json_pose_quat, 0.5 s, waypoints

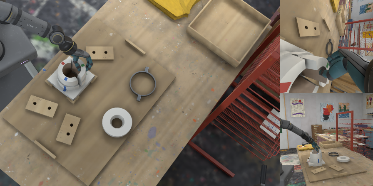R 409 295 137, 50 -30 -81, 35 93 -12, 17, tips 12 24 104, 16 55 105, 2 53 104. Base. Camera 1016 -78 1847, -20 28 -94, 58 80 12
{"arm": {"position": [0.409, 0.295, 0.137], "rotation": [0.287, 0.155, 0.939, -0.111], "gripper": 0.017, "thumb": [0.012, 0.024, 0.104], "index": [0.016, 0.055, 0.105], "middle": [0.002, 0.053, 0.104]}, "base": [0.000, 0.000, 0.000]}

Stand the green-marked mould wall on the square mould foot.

{"arm": {"position": [0.405, 0.286, 0.130], "rotation": [0.285, 0.204, 0.932, -0.093], "gripper": 0.002, "thumb": [0.014, 0.053, 0.091], "index": [0.016, 0.035, 0.097], "middle": [0.003, 0.045, 0.100]}}
